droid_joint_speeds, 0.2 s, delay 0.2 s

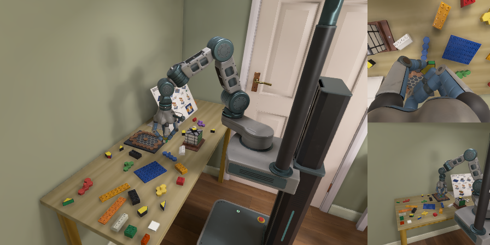R joints 29 -68 17 114 0 48 1, 481 140 126, 1 1 -100, 79 61 1, 21, tips 0 -20 157, -23 0 97, 0 20 157, 14 0 131. Torso joints 577. Base. Camera 29 944 701, 35 -81 -47, -91 -42 4

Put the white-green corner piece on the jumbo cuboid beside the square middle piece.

[0.40, -0.22, -0.56, 0.57, -0.01, 0.01, -0.36, 0.96, 0.000, 0.000, 0.000, 0.000, 0.000, 0.000, 0.000, 0.000, 0.000, 0.000, 0.000, 0.000, 0.000, 0.000, 0.000, 0.00]
